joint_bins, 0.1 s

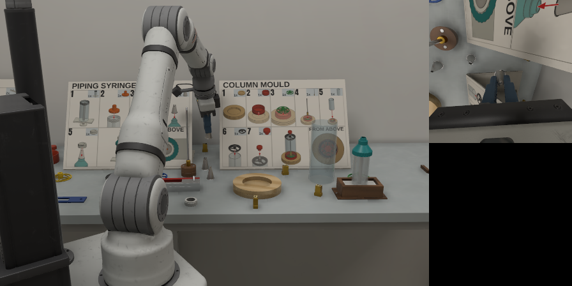R joints -46 34 83 0 47 70, 523 476 985, 20 21 -96, 38 88 27, 12. Torso joints 448. Base. Camera -260 -798 1405, 51 80 -30, 84 -54 -1

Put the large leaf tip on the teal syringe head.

128 128 128 128 128 128 21 128 128 128 128
